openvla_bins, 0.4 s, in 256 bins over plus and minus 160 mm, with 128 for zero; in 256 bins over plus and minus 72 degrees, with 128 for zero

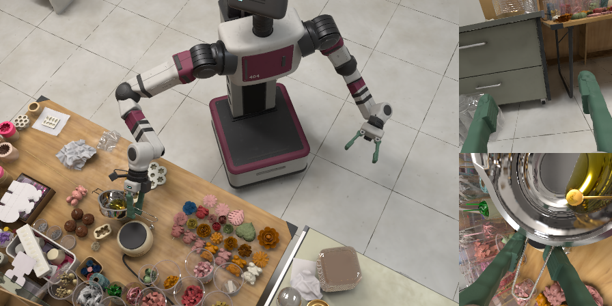R -317 198 1498, -14 94 30, 38 -22 90, 22. L 512 0 1742, -49 81 -33, -87 -45 19, 100. Camera 2018, -5 -47 -88

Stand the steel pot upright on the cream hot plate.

140 139 105 146 135 119 33 128 128 128 128 128 128 255
